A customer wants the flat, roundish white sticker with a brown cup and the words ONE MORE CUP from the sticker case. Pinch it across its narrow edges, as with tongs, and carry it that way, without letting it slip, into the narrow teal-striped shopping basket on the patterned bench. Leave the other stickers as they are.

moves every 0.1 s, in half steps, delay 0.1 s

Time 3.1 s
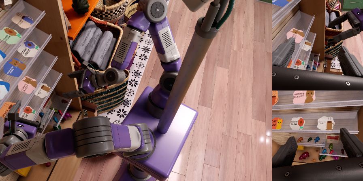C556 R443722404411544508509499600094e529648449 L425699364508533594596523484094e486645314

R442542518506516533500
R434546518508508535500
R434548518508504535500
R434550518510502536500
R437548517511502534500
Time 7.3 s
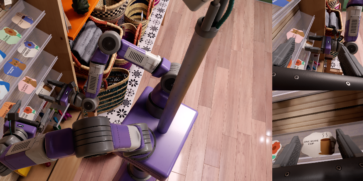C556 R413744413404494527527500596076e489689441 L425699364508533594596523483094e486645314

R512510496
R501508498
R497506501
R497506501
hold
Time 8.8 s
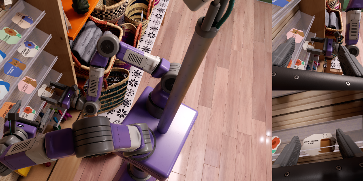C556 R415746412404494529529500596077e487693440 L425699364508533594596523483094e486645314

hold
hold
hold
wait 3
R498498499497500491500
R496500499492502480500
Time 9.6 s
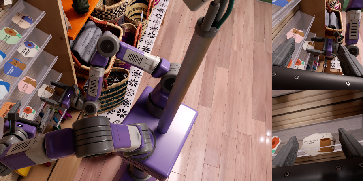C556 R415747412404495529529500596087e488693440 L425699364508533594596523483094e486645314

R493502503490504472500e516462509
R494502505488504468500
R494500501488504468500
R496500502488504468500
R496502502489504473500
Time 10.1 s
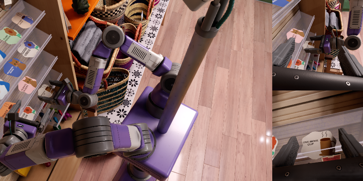C556 R413747413408525531533501594087e492683443 L425699364508533594596523483094e486645314

R497504501492502480500
hold
R498500499499500497500
hold
hold
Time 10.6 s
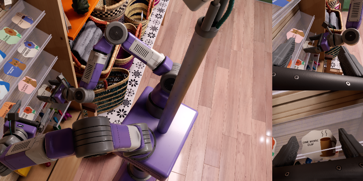C556 R412747413413538531534502594087e495679445 L425699364508533594596523483094e486645314

hold
R502502501500500500485
hold
hold
hold
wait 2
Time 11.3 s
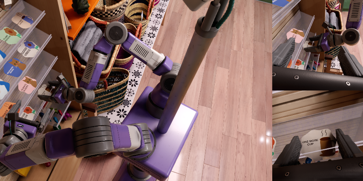C556 R413748413413537531534502594076e495679445 L425699364508533594596523483094e486645314

hold
R500498500
R500494500
R500488500
R500484500
R500482500
R500482500
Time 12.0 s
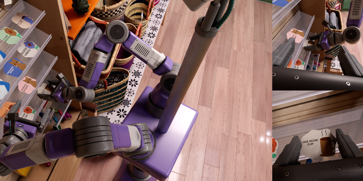C556 R413745413413537531534502594076e495678445 L425699364508533594596523483094e486645314

R500488500
hold
R498500499
hold
R503500499
R515498496
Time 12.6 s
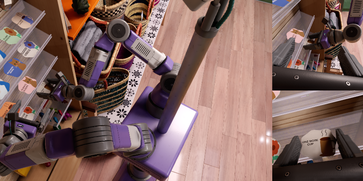C556 R412743413413537531534501594076e496676445 L425699364508533594596523483094e486645314

R533496491
R553494486501494496500
R563490483500484493500
R557490488500476490500
R547492491500470486500
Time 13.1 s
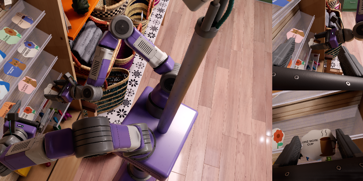C556 R423741410412540526529501596076e501671447 L425699363508533594596523483094e486645314

R543492493499468484500
R543490493499468484500
R543490493500466486500
R545490495500466486500
R547492498500466486500
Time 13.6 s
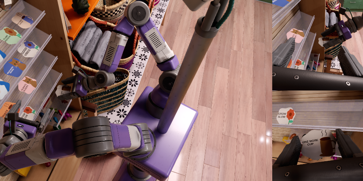C556 R436738408414552499499499600076e517660457 L425699364508533594596523483094e486645314

R548490501502466487500
R550490505502466487500
R552490509503468485500
R554488513503466488500
R555488518504466491500
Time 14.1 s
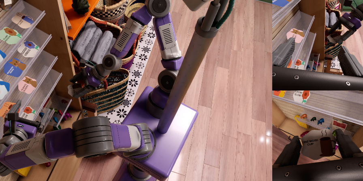C556 R450736409426563475467499594076e537650460 L425699364508533594596523483094e486645314

R561490532504466491500
R565490542504466491500
R565490554502470494500e577500512
R557490561501476498500e568500503
R553492571499484502500e561498496
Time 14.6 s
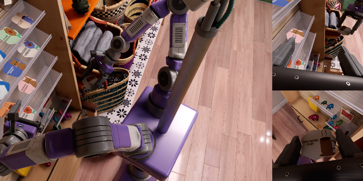C556 R467733419442569457439499580076e559647463 L425699364508533594596523483094e486645314

R552496579495490504500e557500495
R549500587493496507500e550506501
R545502594492502509500e547512506
R543504593492508509500e544516511
R543506593492512509500e543520515
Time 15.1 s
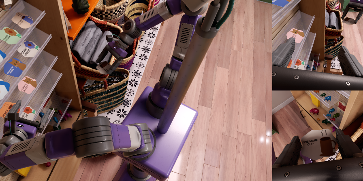C556 R482732441443565449433500575076e574648462 L425699364508533594596523483094e486645314

R544510591492514512500
R547512591492516512500
R549514592493518510500
R551516588493520510500
R556518585493520510500e550536512
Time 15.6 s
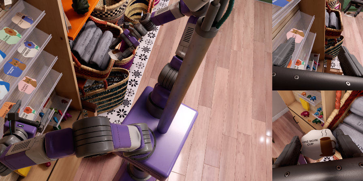C556 R494734467430554454444499583076e586655466 L425699364508533594596523483094e486645314

R561520581494518508500e549536510
R565520579495518507500e544532506
R567520575497518505500e539530503
R572522569499516504500e539530500
R577524565499514504500
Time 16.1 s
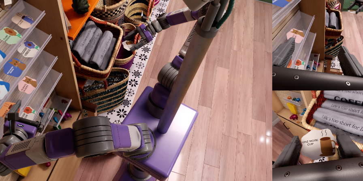C556 R512740490419546465461500592076e599664469 L425699364508533594596523483094e486645314

R576522559499514502500
R570520550500512500500
R553516539500508500500
R535512527499506502500
R519506515
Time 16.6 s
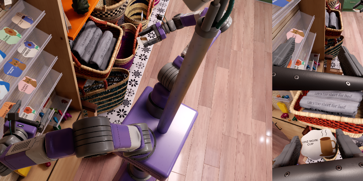C556 R531745505414544474471500596076e607671468 L425699364508533594596523483094e486645314

hold
R500500500
hold
hold
R500502500 L500502500
R500510500e504510498 L500510500e500510500
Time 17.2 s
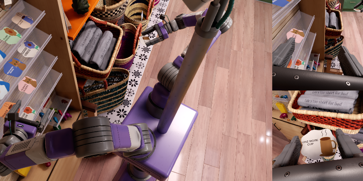C556 R534746507413544476473500596076e608672469 L425699364508533594596523483094e486645314

R500518500e504520498 L500520500e500520500
R500526500e501528498 L500526500e500528500
R500534500e500534500 L500532500e500534500
R500542500e500540500 L500542500e498540499
R500550500e501546503 L500550500e496542499
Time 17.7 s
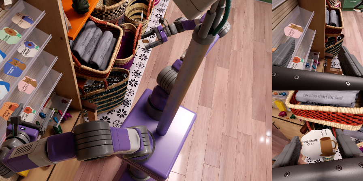C556 R534753507414544476473500596076e608679469 L425707364508533594596523483094e486651314

R498548499e502544501 L500548500e497542501
R500544500e500542500 L500544500e500542500
R500540500e501540498 L500540500e500542500
R500538500e501540498 L500538500e500540500
R500540500e500540500 L500540500e500540500
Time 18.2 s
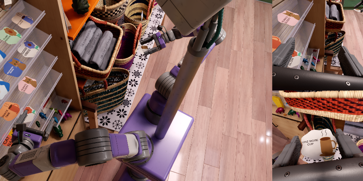C556 R533766507413544476473500596076e608691469 L425720364508533594596523483094e485663314

R500540500e498538499 L500538500e500540500
R500540500e500540500 L500540500e500540500
R500538500e501538498 L500538500e500540500
R500540500e500540500 L500540500e500540500
R500540500e500538500 L500540500e500540500
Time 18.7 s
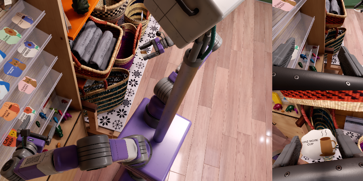C556 R534777507413544476473500596076e609702469 L425731364508533594596523483094e485674314

R500538500e498538499 L500538500e500540500
R500538500e500538500 L500540500e500540500
R500538500e501538498 L500538500e500538500
R500540500e500538500 L500538500e500538500
R500540500e500540500 L500540500e500540500
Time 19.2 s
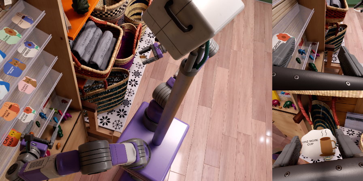C556 R534788507413544476473500596076e608713469 L425742364508533594596523483094e485685314

R500540500e501540498 L500540500e500540500
R500538500e501538498 L500538500e500540500
R500540500e500538500 L500538500e500540500
R500540500e500538500 L500540500e500540500
R500540500e500538500 L500540500e500540500
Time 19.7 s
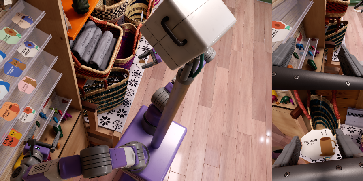C556 R534800507414544476473500596076e608724469 L425753364508533594596523483094e485696314

R500538500e500538500 L500540500e500540500
R500538500e501538498 L500538500e500540500
R500534500e499534497 L500534500e502538501
R500524500e496528495 L500524500e506534502
R500514500e498518496 L500514500e504522501
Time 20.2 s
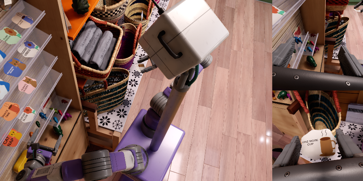C556 R533810507413544476473500596076e608735469 L425763364508533594596523483094e486707314

R500508500e501508498 L500508500
hold
hold
hold
hold
R484504499499500497500 L500500500
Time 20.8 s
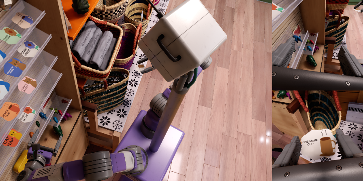C556 R533811507414544476473500596076e608737469 L425764364508533594596523483094e486710314

R465510498502502494500
R446516497503502492500
R435522496501502491500
R429526495501504491500
R429528495501504491500
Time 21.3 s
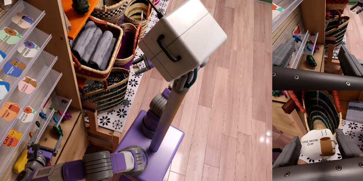C556 R522814506416549477474501596076e603737472 L425764364508533594596523483094e486710314

R436528495501502491500
R445528496501502491500
R452524496502502489500
R457524495502502489500
R461522493502500489500
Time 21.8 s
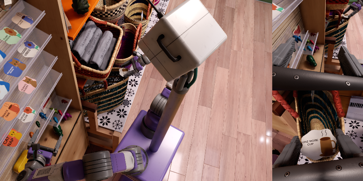C556 R505822504420556479476502597076e595739479 L425764364508533594596523483094e486710314

R466522493502500489500
R465522495502500489500
R466524493502500489500
R467524495502500489500
R470520494502500489500
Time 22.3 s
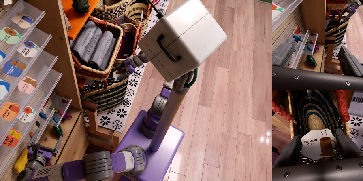C556 R495828503426564480476502597076e585740484 L425764364508533594596523483094e486710314

R473520494502500489500
R476520493501500491500
R474522492501500491500
R474524492501498491500
R473528494503498492500
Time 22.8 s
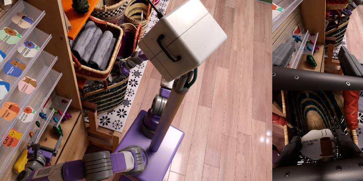C556 R487834501432571481476503597076e575740487 L425764364508533594596523483094e486710314

R473530494503500492500
R477530491500500493500
R477530491502498494500
R477532491502498494500
R478532492
